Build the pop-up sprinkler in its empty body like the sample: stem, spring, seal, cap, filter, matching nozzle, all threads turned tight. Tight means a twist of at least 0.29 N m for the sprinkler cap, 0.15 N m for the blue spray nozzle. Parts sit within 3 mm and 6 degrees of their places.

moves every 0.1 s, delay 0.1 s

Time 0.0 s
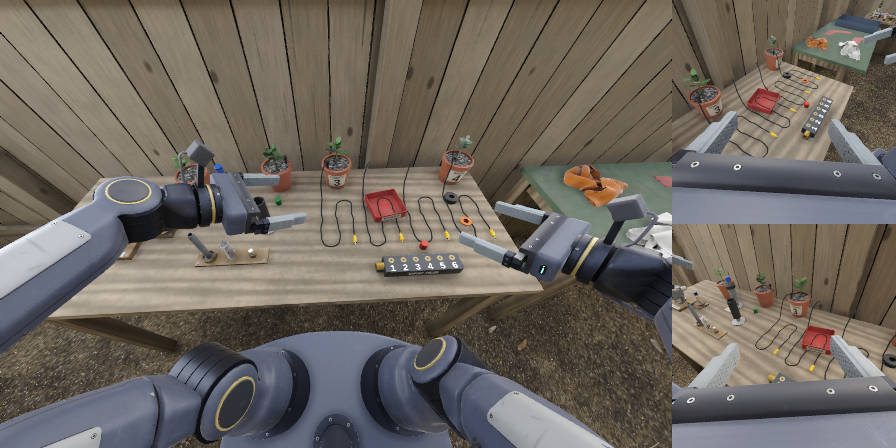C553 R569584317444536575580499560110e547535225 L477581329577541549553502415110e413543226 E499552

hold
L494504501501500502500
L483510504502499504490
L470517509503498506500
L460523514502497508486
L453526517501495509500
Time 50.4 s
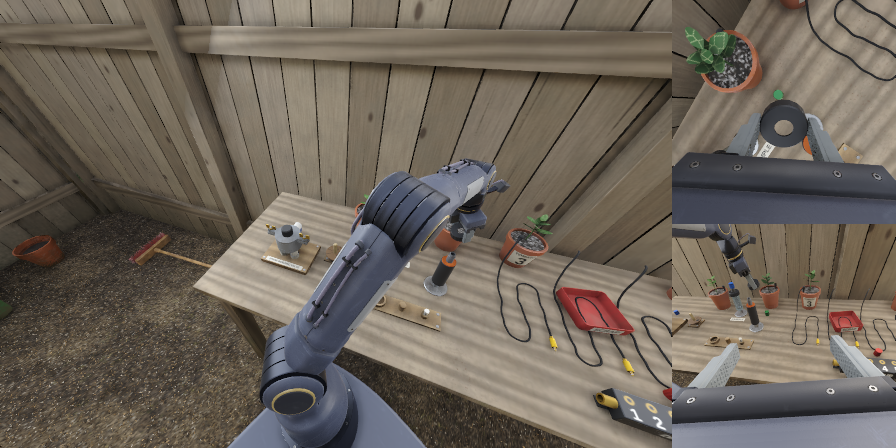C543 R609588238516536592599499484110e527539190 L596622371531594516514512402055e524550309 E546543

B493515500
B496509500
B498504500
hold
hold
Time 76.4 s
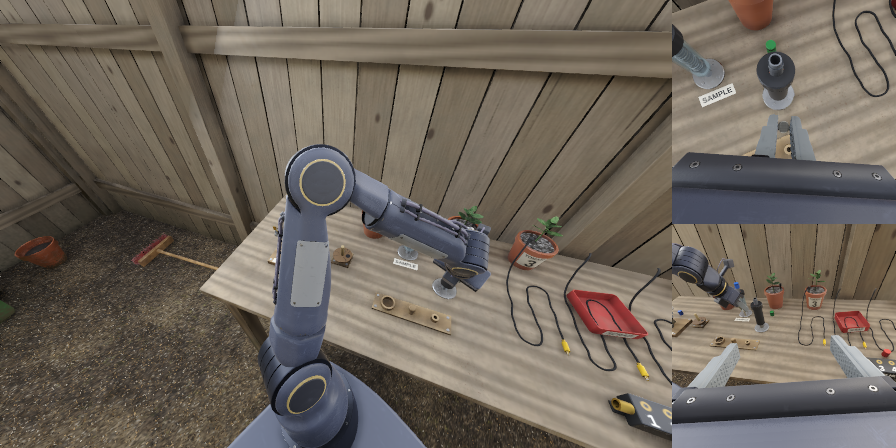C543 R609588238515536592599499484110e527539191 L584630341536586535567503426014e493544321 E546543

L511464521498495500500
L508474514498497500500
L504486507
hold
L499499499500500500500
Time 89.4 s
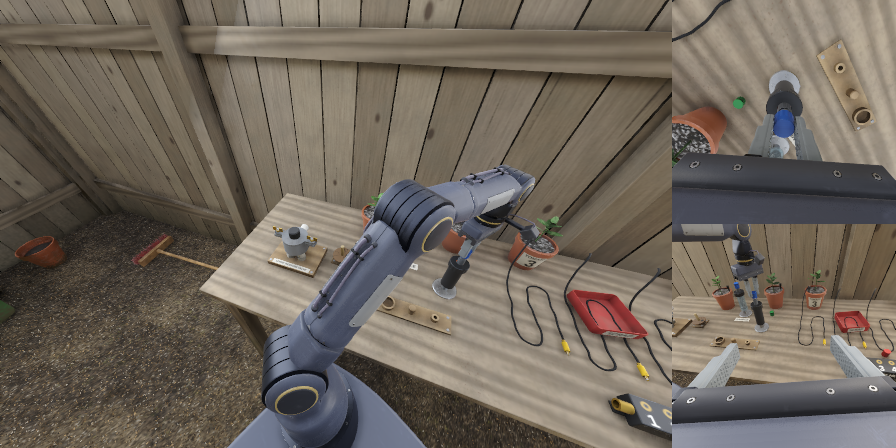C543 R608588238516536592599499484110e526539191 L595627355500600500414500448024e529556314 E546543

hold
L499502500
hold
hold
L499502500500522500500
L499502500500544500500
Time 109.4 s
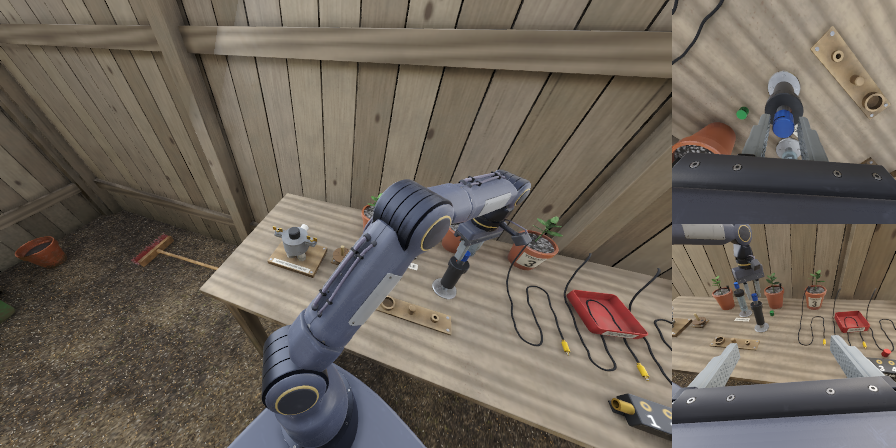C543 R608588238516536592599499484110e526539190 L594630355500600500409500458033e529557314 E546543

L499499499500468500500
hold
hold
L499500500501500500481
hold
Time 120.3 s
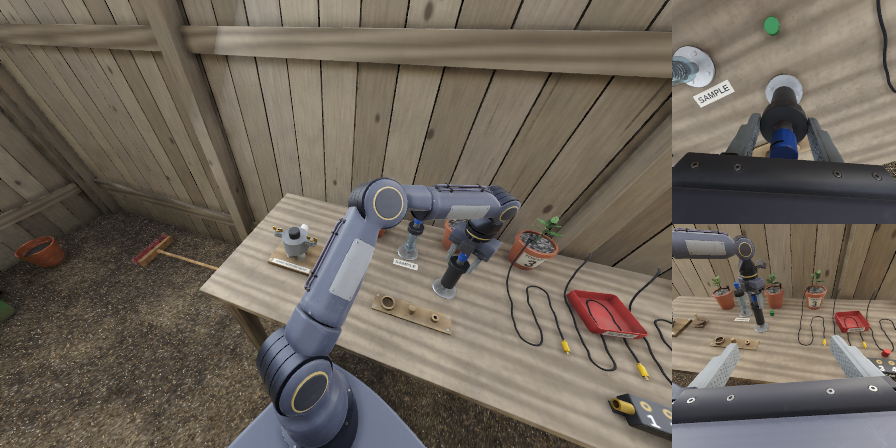C543 R608588238515536592599499484110e526539190 L594641355499600500564500423055e520568337 E546543

hold
L499500499
L499499499
L499491499
L499479499
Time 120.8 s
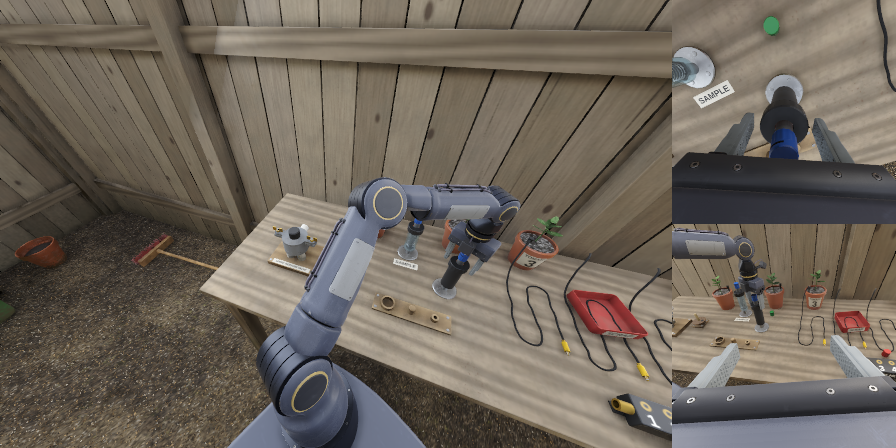C543 R608588238515536592599499484110e526539190 L594640355499600500563500423071e520567337 E546543

L499468499
L499462499
L499463498501497498500
L498468498502491496500
L494473495503486494500
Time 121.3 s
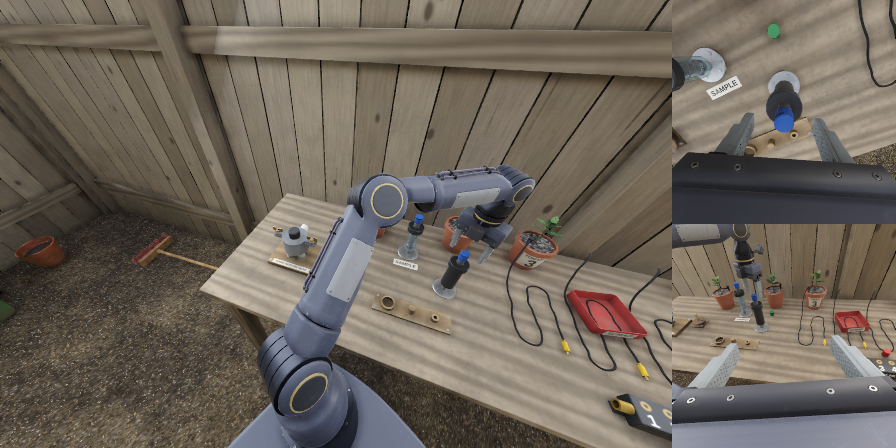C543 R608588238515536592599499484110e526539190 L594625355500600500565500424071e518563334 E546543

L490476492504484492500
L484479488504483491500
L478481484503483490500
L473484482502484490500
L470485481502484489500
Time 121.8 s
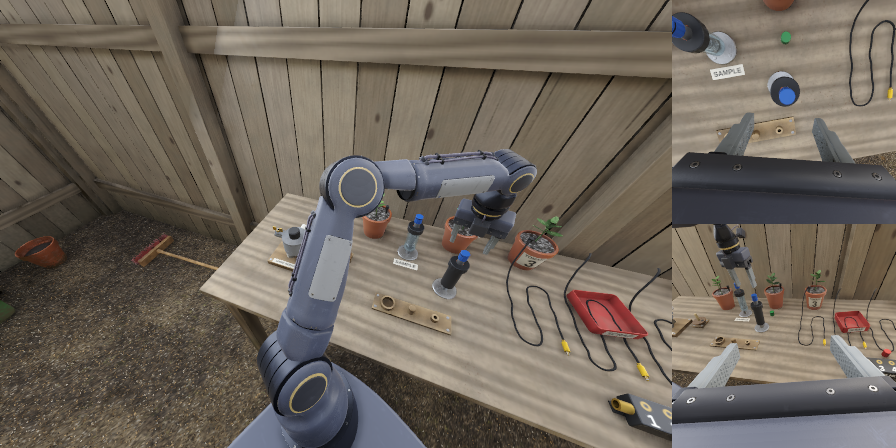C543 R608588238515536592599499484110e527539190 L587612349516598510585492448071e498548326 E546543

L470487480502484489500
L469487480501485488500
L474488484501488490500
L481490489501491492500
L491494494500495496500
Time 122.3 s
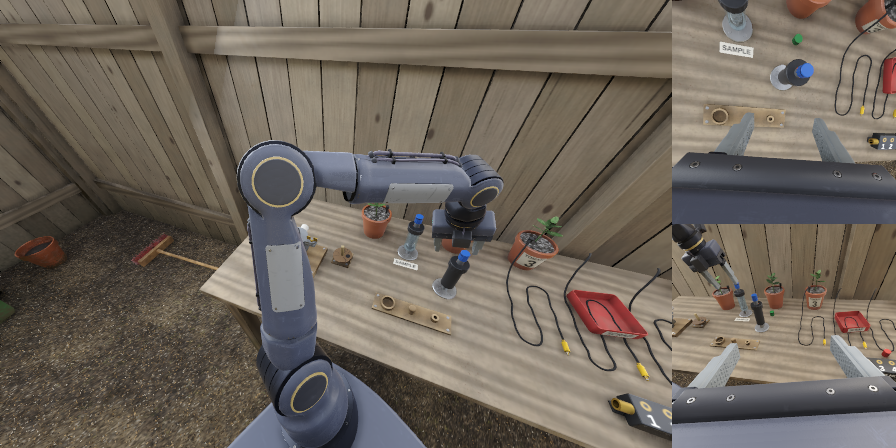C543 R609588238515536592599499484110e527539191 L572605340532593519592475471071e476540314 E546543

hold
L500500499500499500500
L500500499
hold
L499499500
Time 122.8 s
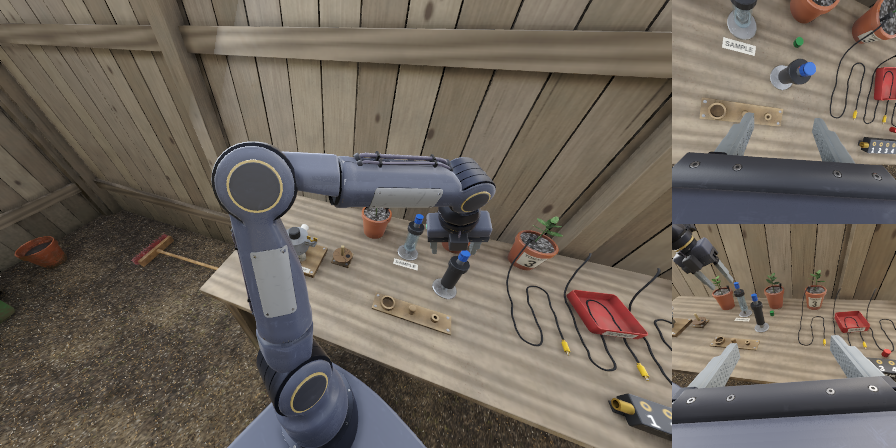C543 R609588238515536592599499484110e527539191 L571605339533592520593472474071e475539313 E546543

hold
hold
L498500501
hold
hold
hold
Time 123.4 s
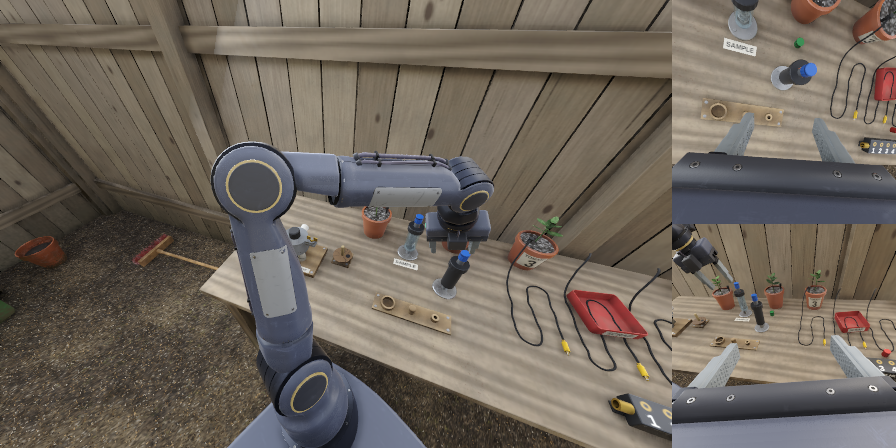C543 R609588238516536592599499484110e527539191 L571605339533592520593472474071e475539313 E546543

hold
hold
hold
hold
hold
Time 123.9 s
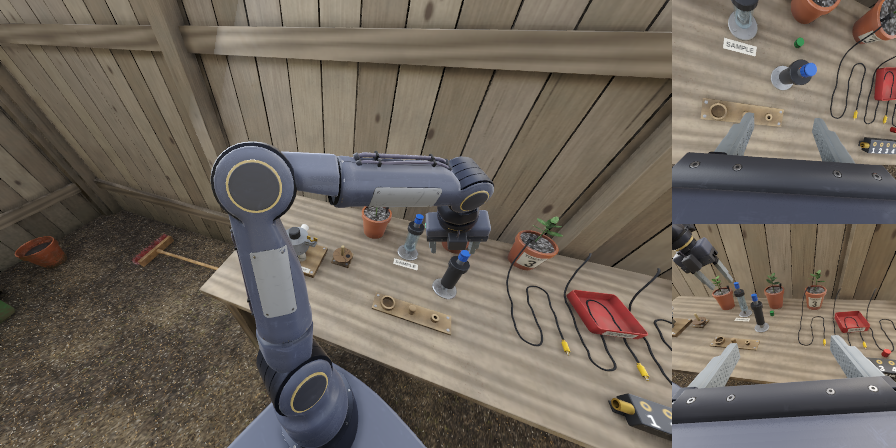C543 R609588238516536592599499484110e527539191 L571605339533592520593472474071e475539313 E546543

hold
hold
hold
hold
hold
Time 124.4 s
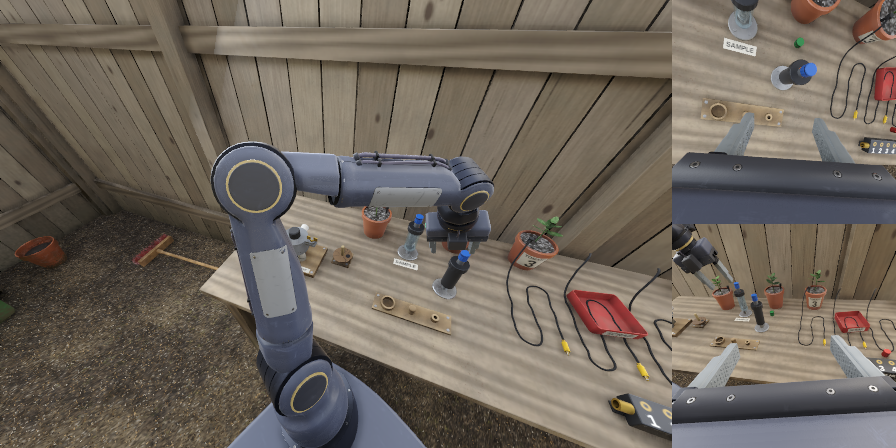C543 R609588238516536592599499484110e527539191 L571605339533592520593472474071e475539313 E546543

done
